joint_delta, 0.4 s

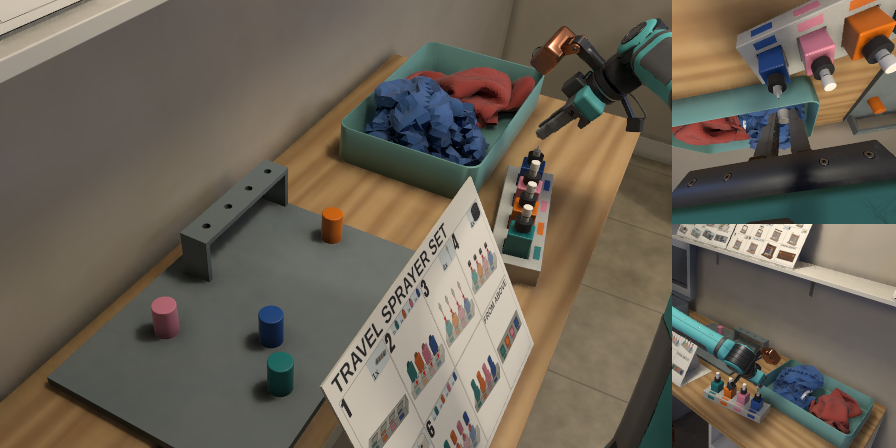R joints 61 4 101 37 70 -88, 492 -516 162, 55 16 -82, -27 96 0, 14. Base. Camera 78 595 824, 48 -61 -63, -75 -65 5

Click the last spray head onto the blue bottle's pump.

R502504502501496495494 B500500500
